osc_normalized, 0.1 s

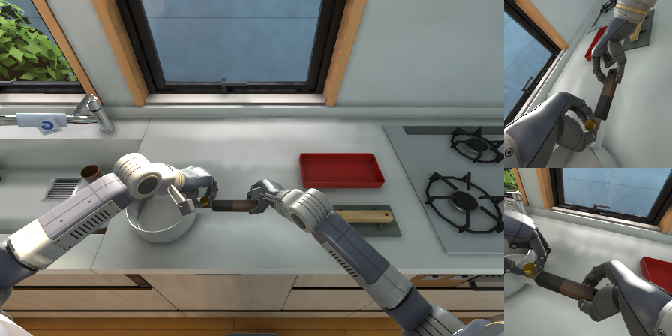R 479 1 63, 1 50 -87, 100 -1 1, 22, tips 15 29 124, 24 66 125, 6 66 125, -10 43 56, -22 42 51. L 477 134 89, 0 1 -100, -74 67 0, 16, tips 15 -32 124, 24 -62 125, 6 -64 125, -10 -41 57, -21 -40 51. Base. Camera 110 1 671, 64 0 -77, 0 -100 0

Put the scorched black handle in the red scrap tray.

[0.000, 0.000, 0.000, 0.000, 0.000, 0.000, 0.84, 0.000, 0.000, 0.000, 0.000, 0.000, 0.000, 0.000, 0.000, 0.000, 0.000, 0.000, 0.000, 0.000, 0.000, 0.000, 0.004, -0.003, 0.000, -0.005, -0.002, 0.296, 0.98, 0.000, 0.000, 0.000, 0.000, 0.000, 0.000, 0.000, 0.000, 0.000, 0.000, 0.000, 0.000, 0.000, 0.000, 0.000, 0.000, 0.000, 0.000]
